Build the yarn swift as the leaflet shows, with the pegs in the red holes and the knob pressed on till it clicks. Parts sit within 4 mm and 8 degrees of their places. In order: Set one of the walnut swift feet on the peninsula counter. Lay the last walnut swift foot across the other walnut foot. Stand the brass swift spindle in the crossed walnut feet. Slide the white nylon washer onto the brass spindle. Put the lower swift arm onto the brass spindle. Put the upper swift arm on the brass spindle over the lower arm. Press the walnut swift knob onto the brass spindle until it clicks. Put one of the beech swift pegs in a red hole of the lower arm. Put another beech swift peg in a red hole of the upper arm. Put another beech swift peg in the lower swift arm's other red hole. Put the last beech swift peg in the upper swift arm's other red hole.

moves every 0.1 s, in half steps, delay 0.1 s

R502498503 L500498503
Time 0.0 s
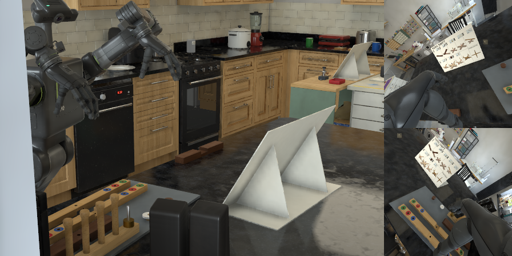C515 R418590620500600500596500473096t515488623i521606624m504606625r487607622l472604602e331578601 L472576693500600501404500527096t515512623i521394624m504394625r487393622l472396602e456542778

hold
Li501500500r500511501l500502501
Li502500500m501500500r500542494l502524507
Lm502500500r502564467l506554496
Lr503552448l507561468
Li501500500l504538454
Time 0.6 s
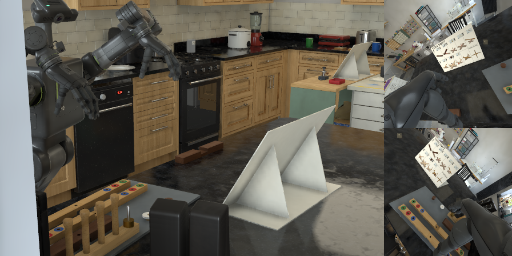C515 R419590620500600500596500473096t515488623i521606624m504606625r487607622l472604602e331578600 L472576693500600501404500527096t515512623i523395624m505394625r488437614l474422609e456542778

Ll502512463
Ll500500483
Li500502501r500499495l501500494
L509510513500502500500t500494501i500509501m500506500
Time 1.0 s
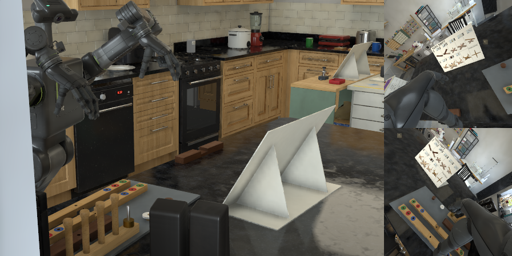C515 R419590620500600500596500473096t515488623i521606624m504606625r487607622l472604602e331578600 L472576693500600501404500527096t515512623i524395624m506394625r490461571l479461562e456542778

L520528530500504500500t500489501i500514501m500512500
L532548551500508500500t500489501i500512500m500512500
R501496504 L543562565498512501500t500487500i500510499m500512500
L550572575498512501500t500487500i500511500m500512500
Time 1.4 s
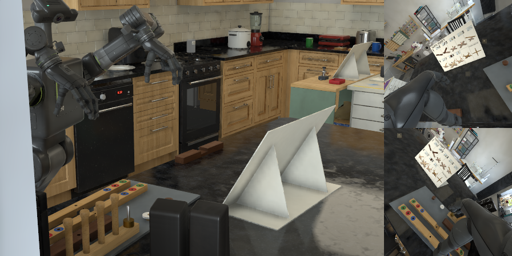C515 R418590620500600500596500473096t515488623i521606624m504606625r487607622l472604602e331578600 L475581697500600501405500530081t515502624i524408626m506404625r490460567l479461559e459546784

L549574578500512500500t500487500i500505500m500512500e516554587
L548574576500512500500t500494500i500506500m500505500e508552586
L547574575500514500500t500496500m500504500e501552583
L548574574500514500500t500493500i500505500m500503500r500500499e497558581
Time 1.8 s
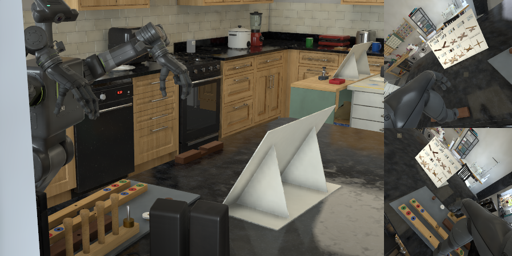C515 R419590620500600500596500473096t515488623i521606624m504606625r487607622l472604602e330578601 L486596712500600500408500539056t515489624i524417625m506417625r490460567l479461559e463557801

L550574575500512500500t500499500i500501500m500502500
L548574576500512500500t500493499i500504500m500504499
L548572576500512500500t500502500i500499500m501500500
L547572575500512500500
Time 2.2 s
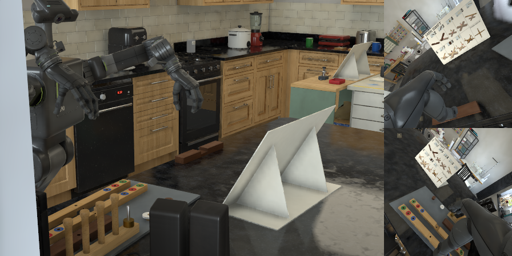C515 R418590620500600500596500473096t515488623i521606624m504606625r487607622l472604602e331578601 L496612727500600500412500547049t515485624i523421625m506420625r490460566l479461559e461569817

L550574575499512498500
L550574575499512498500e473542554
L549574578500512500500e472536547
L541570567498512501500e477532536
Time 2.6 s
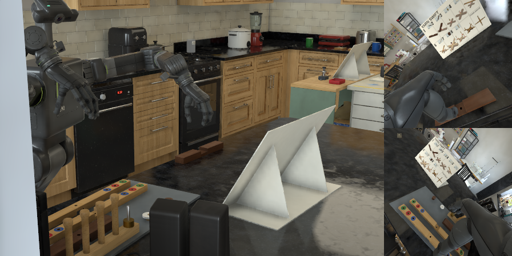C515 R418590620500600500596500473096t515488623i521606624m504606625r487607622l472604602e330578601 L506627742500600500416500555051t515486624i524420625m507420625r490460566l479461559e457579830

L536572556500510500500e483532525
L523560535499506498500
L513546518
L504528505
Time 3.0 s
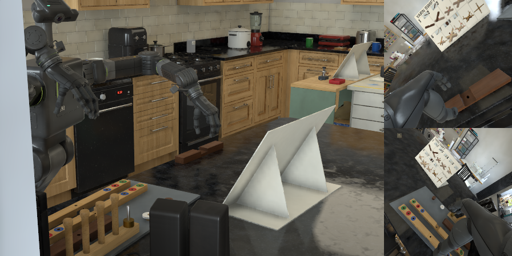C515 R419590620500600500596500473096t515488623i521606624m504606625r487607622l472604602e330578601 L513641753500600500420500561051t515486624i523420625m507420625r490460566l479461559e453585835

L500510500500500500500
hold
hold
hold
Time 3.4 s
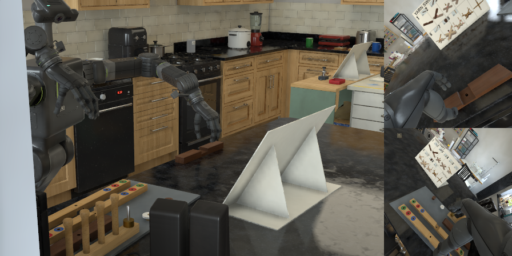C515 R418590620500600500596500473096t515488623i521606624m504606625r487607622l472604602e330578601 L513645754500600500421500561051t515486624i523420625m507420625r490460566l479461559e453587835

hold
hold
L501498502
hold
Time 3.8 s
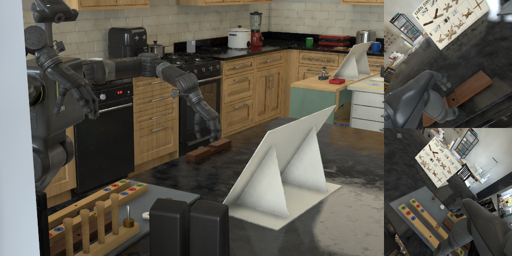C515 R418590620500600500596500473096t515488623i521606624m504606625r487607622l472604602e330578601 L513645754500600500421500561051t515486624i523420625m507420625r490460566l479461559e453587835

hold
L502500499
L505510489500496500500
L508524480500494500500
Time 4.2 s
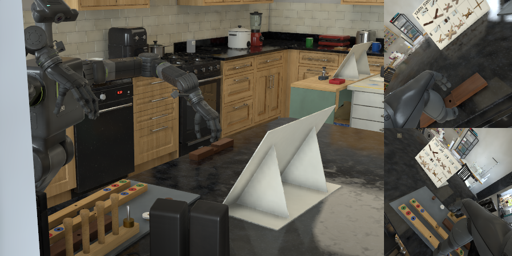C515 R418590620500600500596500473096t515488623i521606624m504606625r487607622l472604602e330578601 L514645754500600500420500561051t515486624i523420625m507420625r490460566l479461559e453587835

L506538481
L503542488500498500500
L500540497500498500500
L500532503
